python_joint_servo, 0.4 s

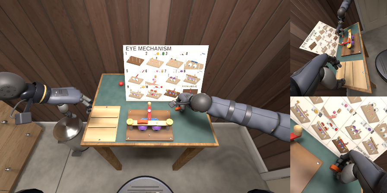R joints 51 51 -79 113 25 -64 69, 510 -188 879, 0 0 -100, 100 6 0, 10, tips 15 33 124, 24 59 125, 6 58 125, -10 40 65, -21 40 59. L joints 75 86 -83 130 96 -49 -21, 387 252 1034, 0 -1 -100, -50 87 0, 37, tips 15 -21 125, 23 -72 125, 6 -73 126, -10 -41 66, -21 -39 59. Torso joints 769. Base. Head 0 52. Camera 125 0 1473, 61 0 -79, 0 -100 0
right.servo_j([0.887, 0.889, -1.375, 1.965, 0.442, -1.123, 1.198])
right.gripper.move(0.010)
right.move_thumb(0.015, 0.033, 0.124)
right.move_index(0.024, 0.059, 0.125)
right.move_middle(0.006, 0.058, 0.125)
right.move_ring(-0.010, 0.040, 0.065)
right.move_little(-0.021, 0.040, 0.059)
left.servo_j([1.302, 1.496, -1.442, 2.268, 1.684, -0.857, -0.359])
left.gripper.move(0.037)
left.move_thumb(0.015, -0.021, 0.125)
left.move_index(0.023, -0.072, 0.125)
left.move_middle(0.006, -0.073, 0.126)
left.move_ring(-0.010, -0.041, 0.066)
left.move_little(-0.021, -0.039, 0.059)
torso.move(0.769)
base.move(0.000, 0.000, 0.000)
head.move(0.001, 0.909)

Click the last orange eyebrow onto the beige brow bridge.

right.servo_j([0.905, 0.900, -1.361, 1.996, 0.469, -1.151, 1.189])
right.gripper.move(0.000)
right.move_thumb(0.017, 0.051, 0.118)
right.move_index(0.023, 0.051, 0.122)
right.move_middle(0.006, 0.050, 0.122)
right.move_ring(-0.010, 0.040, 0.061)
right.move_little(-0.020, 0.040, 0.056)
left.move_index(0.024, -0.073, 0.126)
left.move_ring(-0.011, -0.041, 0.066)
left.move_little(-0.021, -0.039, 0.060)
head.move(0.000, 0.907)
